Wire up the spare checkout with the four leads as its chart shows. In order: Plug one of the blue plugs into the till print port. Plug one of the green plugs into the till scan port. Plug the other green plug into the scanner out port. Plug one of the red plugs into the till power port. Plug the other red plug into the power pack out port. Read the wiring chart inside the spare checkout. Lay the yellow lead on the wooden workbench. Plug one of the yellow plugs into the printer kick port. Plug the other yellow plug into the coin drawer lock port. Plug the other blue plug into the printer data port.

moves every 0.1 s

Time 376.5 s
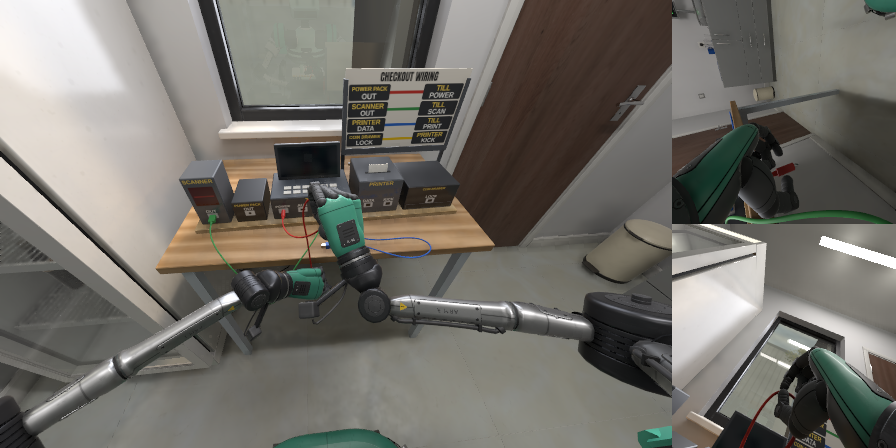C543 R489565339455511588495401510000t517538607i519551609m507545564r490543556l478542551e595575277 L485638340503564577403484518017t517476607i517430608m506457574r490460566l479461559e402588250 E494534

hold
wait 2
L500501500
hold
hold
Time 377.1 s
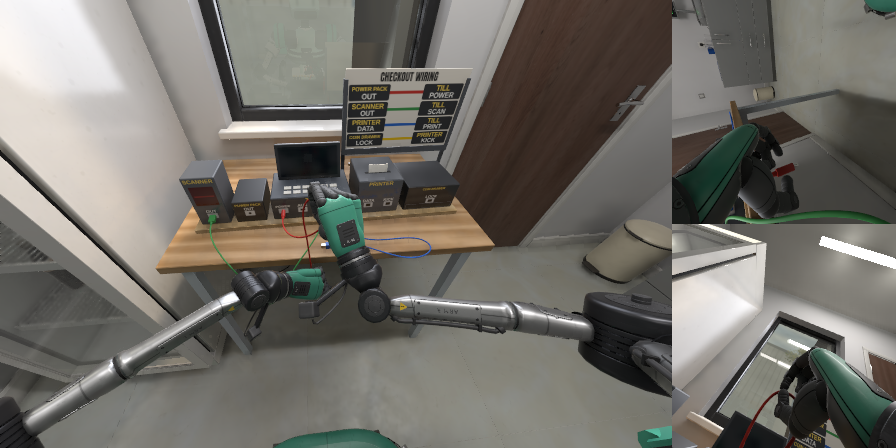C543 R489565339455511588495401510000t517538607i519551609m507545564r490543556l478542551e595575277 L485639340503564577403484518017t517476607i517430608m506457574r490460566l479461559e402588250 E494534

hold
L501499504t501495500i501505500
L501500509e503497508
L501500511i501505500e503497510
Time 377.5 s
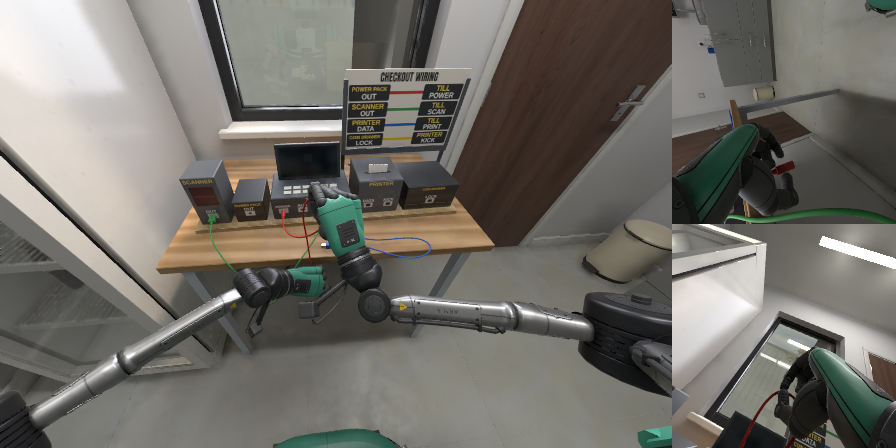C543 R489565339455511589495401510000t517538607i519551609m507545564r490543556l478542551e595575277 L485639342503564577403484517011t518472607i518434608m506457574r490460566l479461559e403588252 E494534

L501500508i500505500
L501500504t500499500i500505500
L501499501t500498500i501505500
Lt500497500i501506500
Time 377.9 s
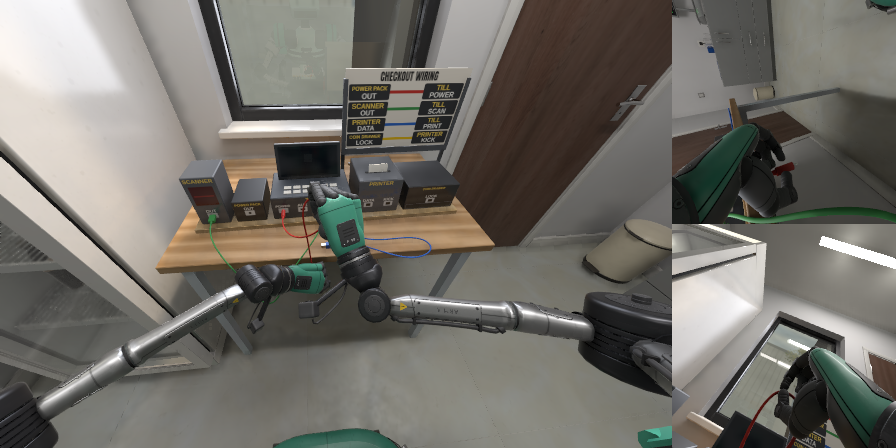C543 R489565339455511588495401510000t517538607i519551609m507545564r490543556l478542551e595575277 L485639344503564577403484518006t518470607i518440608m506457574r490460566l479461559e404588254 E494534

Lt500496500i501506500
Lt500496500i500506500
Lt500496499i500506499
Lt500497499i501506499
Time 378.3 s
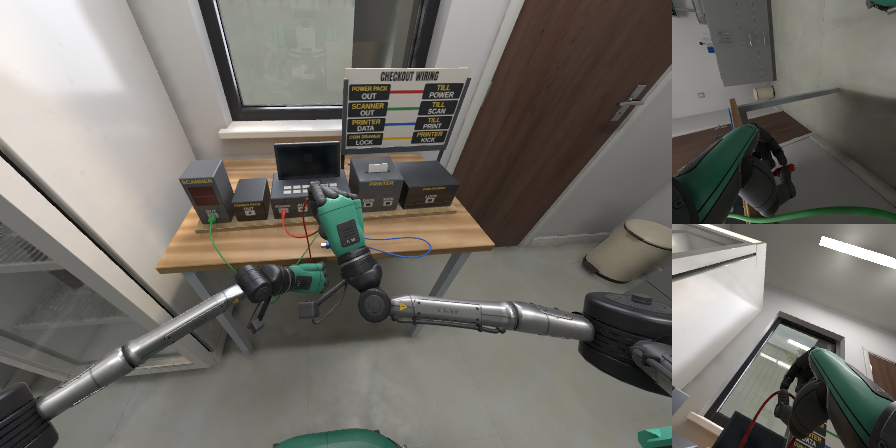C543 R489565339455511588495401510000t517538607i519551609m507545564r490543556l478542551e595575277 L485639344503564577403484518000t518465606i519447608m506457574r490460566l479461559e404588254 E494534

Lt500497500i501505499
Lt500497500i501504499
Lt500496500i500503499
Lt500495500
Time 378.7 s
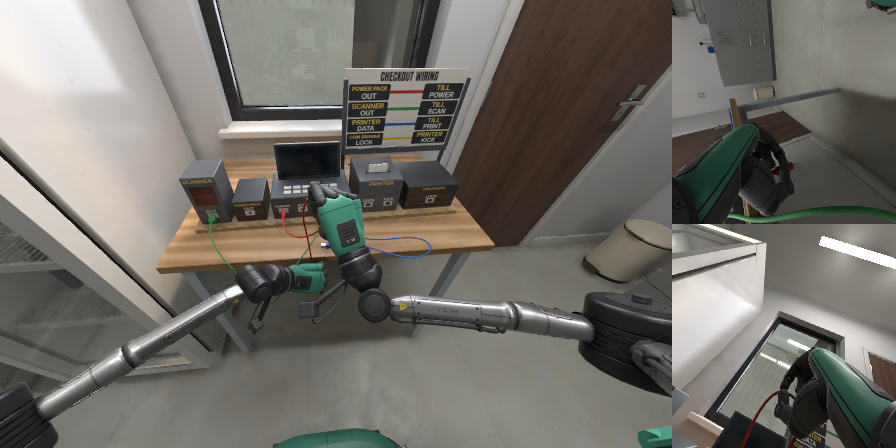C543 R489565339455511588495401510000t517538607i519551609m507545564r490543556l478542551e595575277 L485639344503564577403484518000t517462607i519451608m506457574r490460566l479461559e404588254 E494534

Lt500495500
Lt500494499
Lt500494499
Lt501494498
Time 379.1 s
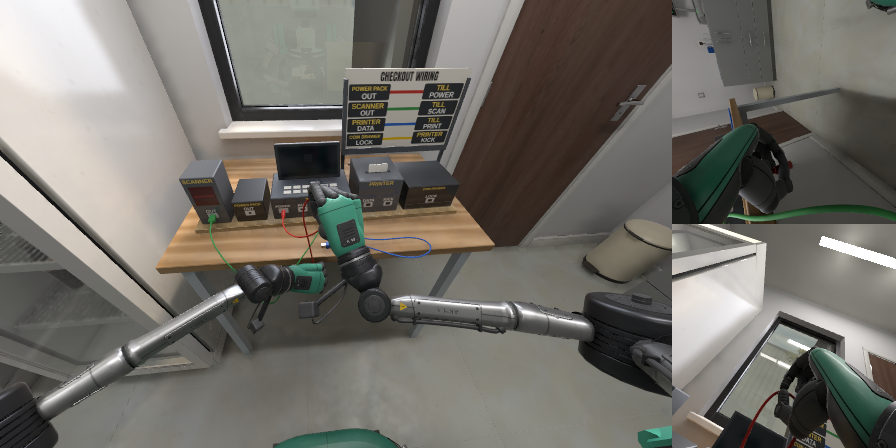C543 R489565339455511588495401510000t517538607i519551609m507545564r490543556l478542551e595575277 L485639344503564577403484518000t517460608i519449609m506457574r490460566l479461559e404588254 E494534

Lt501498498i500500499
Lt501498498
Lt501497497i501502497m500500499r500500499
Lt501493496i501506496m500500497r500500497l500500497
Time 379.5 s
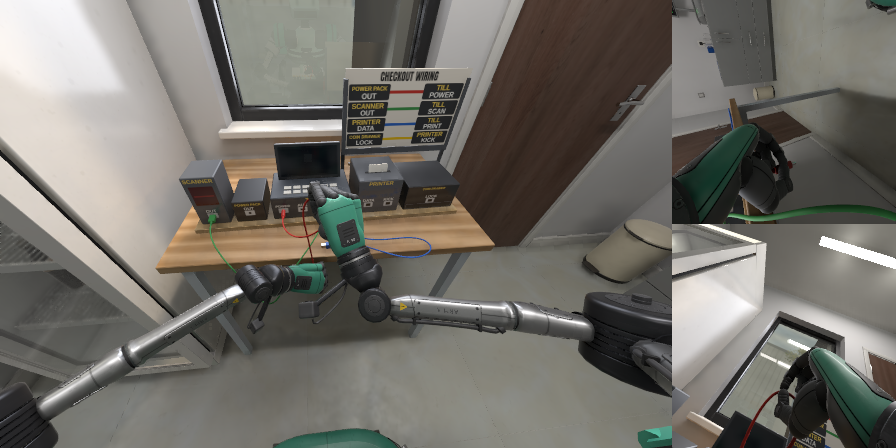C543 R489565339455511588495401510000t517538607i519551609m507545564r490543556l478542551e595575277 L485639344503564577403484518000t517459607i519449608m506457574r490460565l479461559e404588254 E494534

Lt501492496i501507496l501500497
Lm500500497r500500497
Lm500500497r500500497l501499497
Lm500500497r500500497
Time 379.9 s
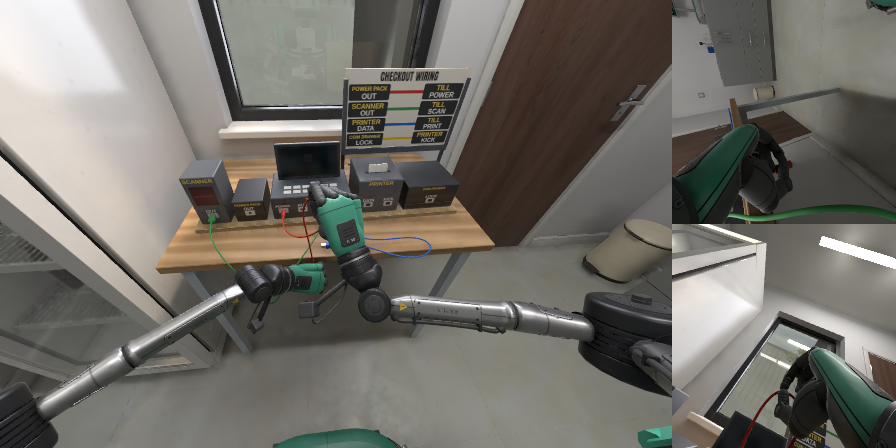C543 R489565339455511588495401510000t517538607i519551609m507545564r490543556l478542551e595575277 L485639344503564577403484518000t517459607i519449608m506456570r490460561l479460555e404588254 E494534

Lm500500497r500500497l500500498
Lm500500497r500500497l500500498
Lm500500497l500500498
Lt501498498i501502498m500500497r500499498l500499498
